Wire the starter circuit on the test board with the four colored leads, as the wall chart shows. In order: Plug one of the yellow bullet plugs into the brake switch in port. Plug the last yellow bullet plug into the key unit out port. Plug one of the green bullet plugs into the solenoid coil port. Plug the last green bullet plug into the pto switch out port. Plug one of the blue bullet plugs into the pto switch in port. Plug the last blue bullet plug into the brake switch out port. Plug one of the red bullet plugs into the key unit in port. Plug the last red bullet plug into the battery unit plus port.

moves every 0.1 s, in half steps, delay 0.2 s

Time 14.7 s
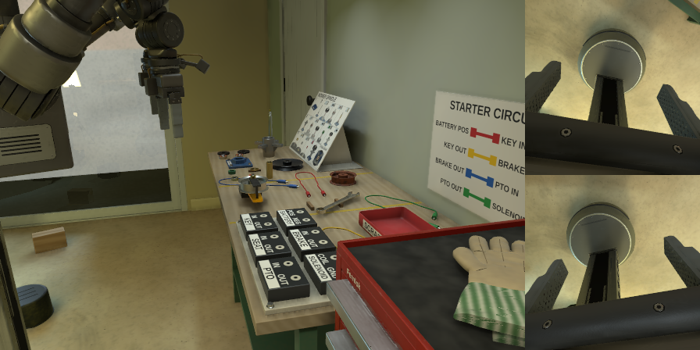C517 R447544477500600500544500410110e463446423 L426544539500600500544500410110e399459594

hold
R500496500 L500496500
R500484500e500486500 L500486500e500486500
R500470500e500468500 L500470500e500470500
R498454501e500456500 L499454498e500454500
R497444499e496450495 L497444499e496448500
R500442500e495450493 L498442501e496448500
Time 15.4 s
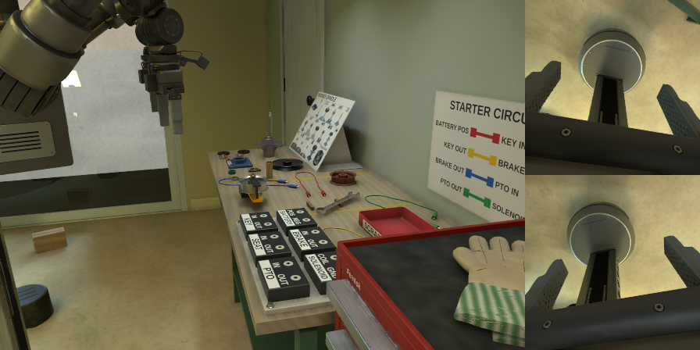C517 R447541477500600500544500410110e463443423 L426541539500600500544500410110e399456594

R500450500e497452497 L500450500e498452501
R500456500e500456500 L500454500e500456500
R500460500e501456504 L502458499e502456499
R500458500e503456501 L500458500e500456500
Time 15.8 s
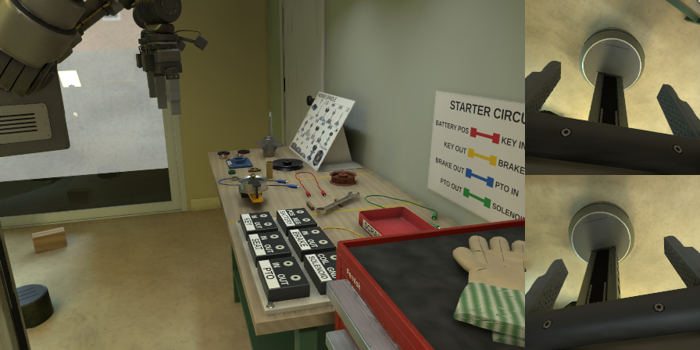C517 R447531477500600500544500410110e462433422 L426530539500600500544500410110e398446594

R500456500e501456502 L500458500e502456499
R500452500e500454500 L498454501e500454500
R500452500e500452500 L500452500e500454500
R500456500e501454502 L500454500e500454500
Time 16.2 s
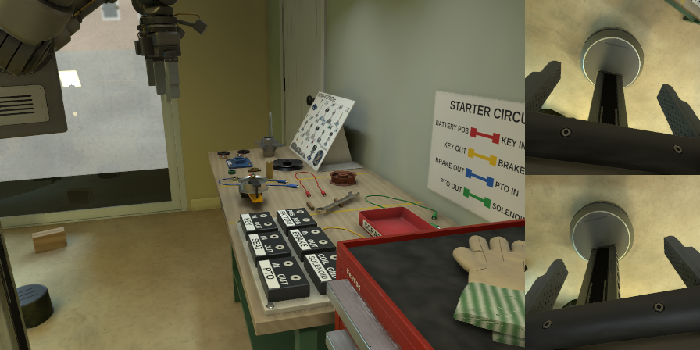C517 R447522477500600500544500410110e462425422 L426522539500600500544500410110e399438594

R498466501e505460507 L500466500e504462500
R499480498e507472508 L500480500e507474502
R500492500e504488505
hold
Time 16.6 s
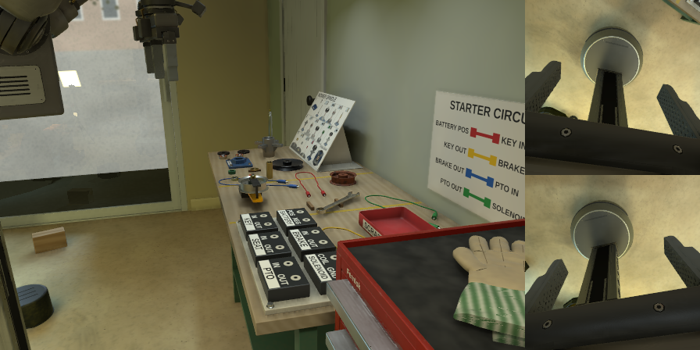C517 R447514477500600500544500410110e462416422 L426513539500600500544500410110e399429594

hold
hold
hold
B500500499
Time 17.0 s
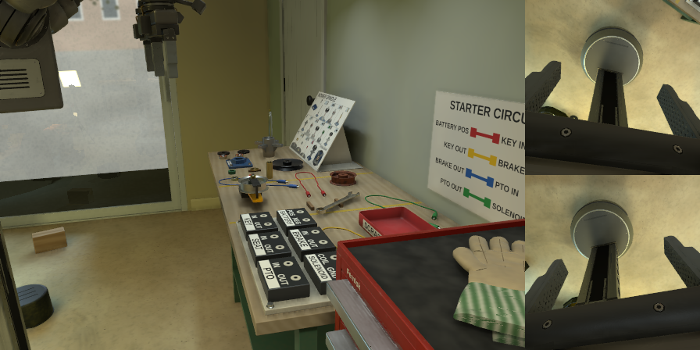C517 R447513477500600500544500410110e463414423 L426512539500600500544500410110e400428594

B501500494
B502500484
B504500472
B506500461
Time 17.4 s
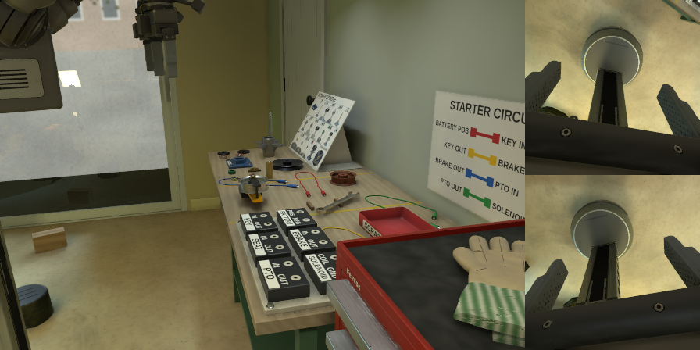C517 R447513477500600500544500410110e463414422 L426512539500600500544500410110e400428594

R502500495 L502500495 B507500451
B508500443
R500500496 B509499436
B510499429
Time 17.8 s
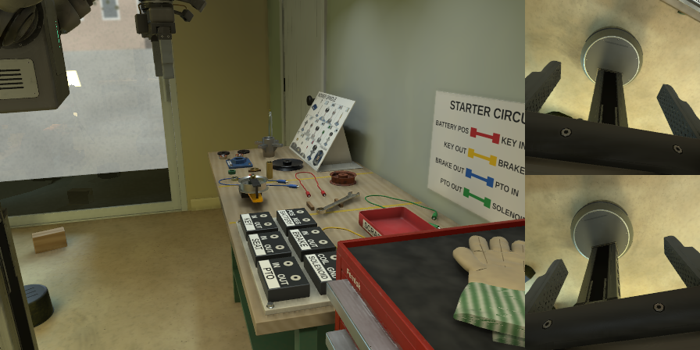C517 R448513467500600500534500406110e458414411 L434512531500600500534500406110e414428588

B511499425
R499500498 B511499423
L501500497 B512499421
B512499420
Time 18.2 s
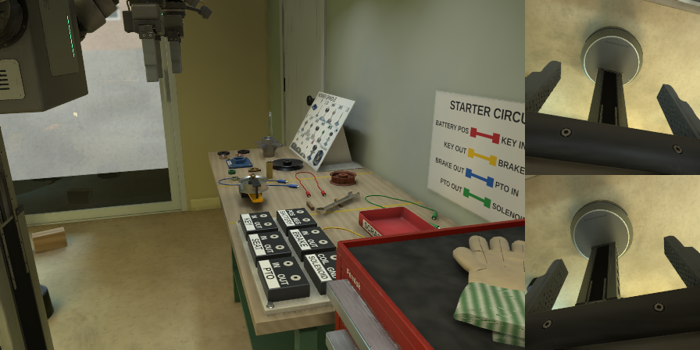C517 R448513448500600500514500401110e445414392 L447512514500600500514500401110e440428574

B511499421
B510499426
B510499431
B510499437
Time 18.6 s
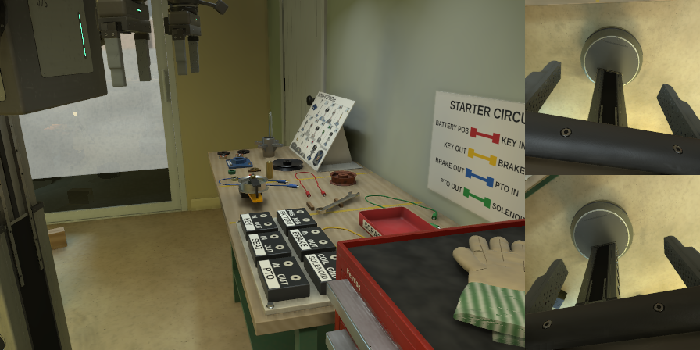C517 R443513428500600500490500401110e427414373 L458513491500600500490500401110e464428551

B508499445
B507500454
L500498504 B505500462
B504500472
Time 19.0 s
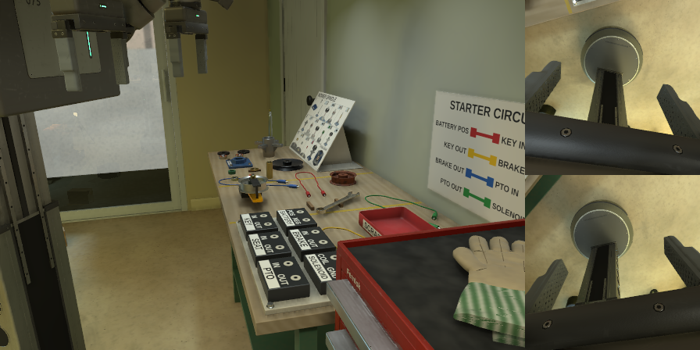C517 R435513412500600500471500404110e409414362 L462512472500600500471500404110e480428530

R500498504 B502500484
L500500504 B502500494
B509500498
B521500498
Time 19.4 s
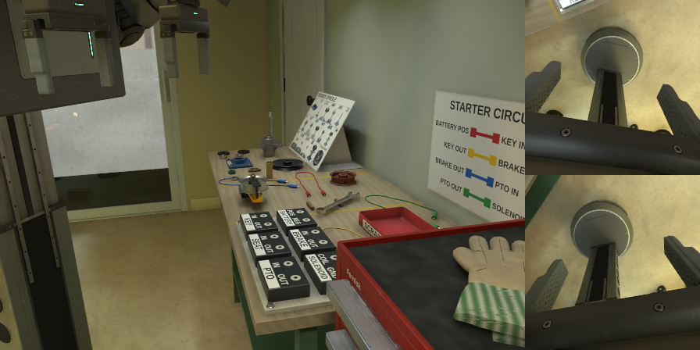C517 R430513406500600500463500407110e400414358 L462512463500600500463500407110e486428519

B534500496
B545500494
B555499493
R509504495 B560499492
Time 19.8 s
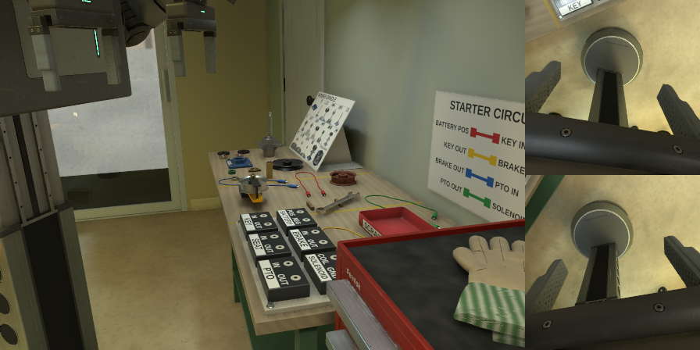C517 R436512404501600500462500408110e407414355 L468512461501600500462500408110e493428515

B563500493
B562500493
B559499491
B552499492
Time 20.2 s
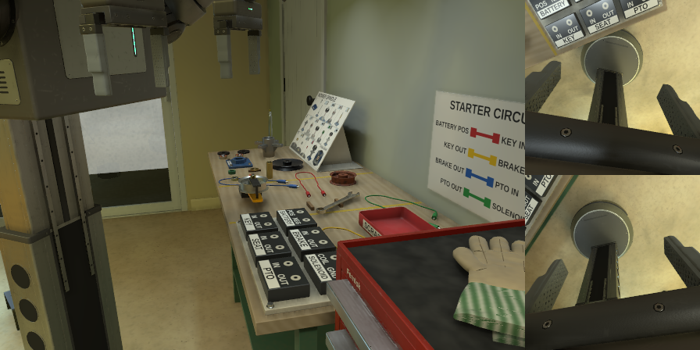C517 R459513391500600500460500409110e427414344 L493512447500600500460500408110e517428503

B543500496
B533500497
B520500497
hold
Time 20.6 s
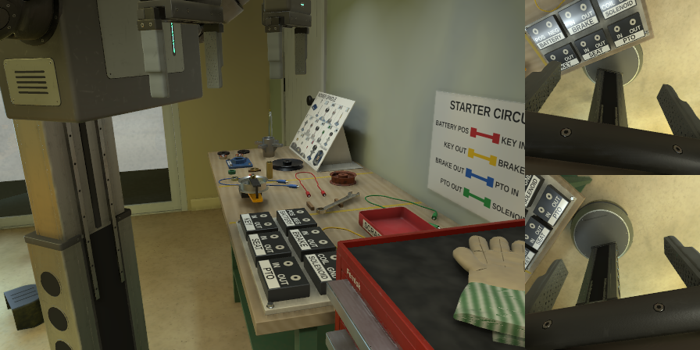C517 R478513380500600500458500409110e445414334 L514513435500600500458500409110e539428491

hold
hold
hold
hold
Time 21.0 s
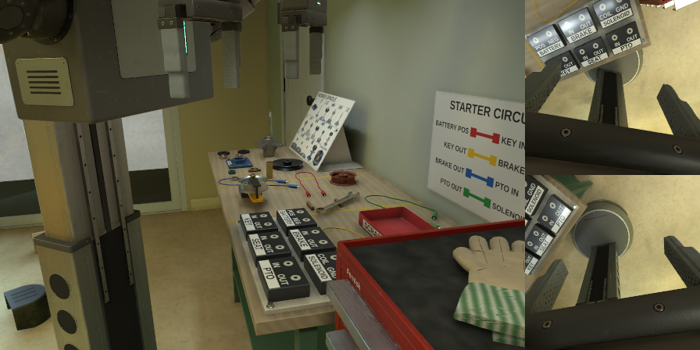C517 R482513378500600500457500410110e449414332 L518512433500600500457500410110e544428488

hold
hold
hold
hold
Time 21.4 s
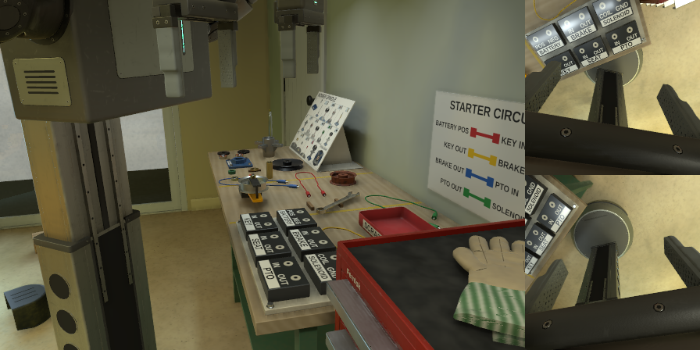C517 R482513378500600500457500410110e449414332 L517512433500600500457500410110e544428488

hold
hold
L506502500500494500460
L511504502501486502460e497492508
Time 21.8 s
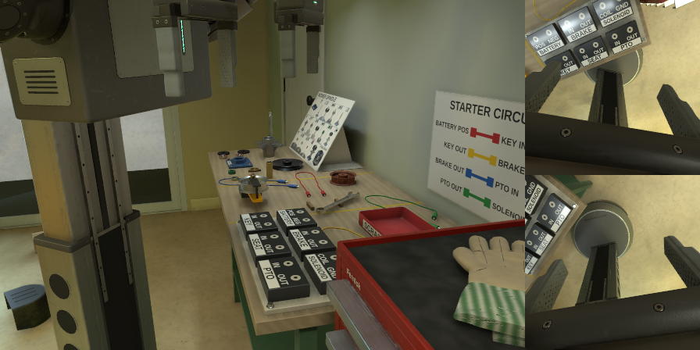C517 R481513378500600500457500410110e449414332 L517512434500600500457500410110e544428488

L518508508501476502460e495490515
L526512511501468504460e503498518
L536520514501462504460
L546530514500460506467
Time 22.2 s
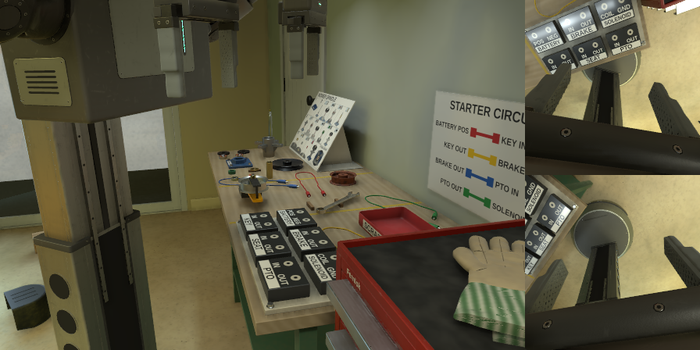C517 R482513378500600500457500410110e449414332 L519513434499600500465500406081e543427489

L554542518501460508500
L560550517500460511500
L561562519501460513500
L559570520499460513500
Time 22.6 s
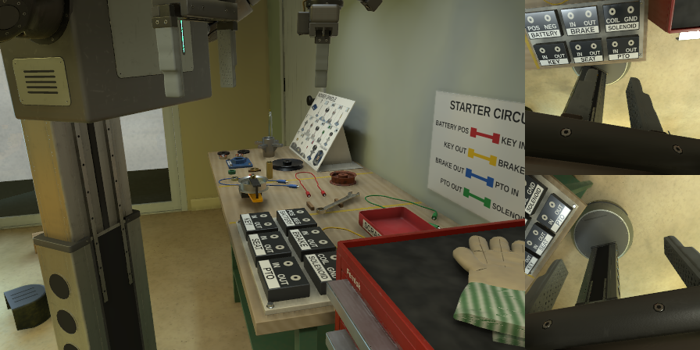C517 R482513378500600500457500410110e449414332 L527519436495600500491500400034e548432494

L559582520497460514500
L559592520497462514500
L554598518495464515500
L549602515495466515500e523580536
